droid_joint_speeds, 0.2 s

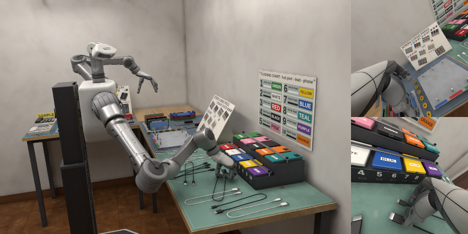R joints 20 52 -33 117 26 -87 84, 588 -343 4, -2 19 -98, 82 -56 -13, 6, tips 17 35 123, 18 67 123, 7 47 80, -11 44 72. L joints 77 139 -73 129 -70 52 -169, 356 448 333, 0 0 -100, -100 0 0, 104, tips 9 10 133, 25 -112 135, 6 -113 135, -11 -113 131. Torso joints 712. Base. Camera 87 -1536 633, 22 95 -24, 97 -24 -5

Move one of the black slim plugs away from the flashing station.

[0.00, 0.00, 0.00, 0.00, 0.00, 0.00, 0.00, 1.00, 0.005, 0.021, 0.000, 0.002, -0.023, 0.003, 0.000, 0.000, 0.000, 0.000, 0.000, 0.000, 0.00, 0.00, 0.00, 0.00, 0.00, 0.00, 0.00, 0.00, 0.000, 0.000, 0.000, 0.000, 0.000, 0.000, 0.000, 0.000, 0.000, 0.000, 0.000, 0.000, 0.000, 0.000, 0.000, 0.00]
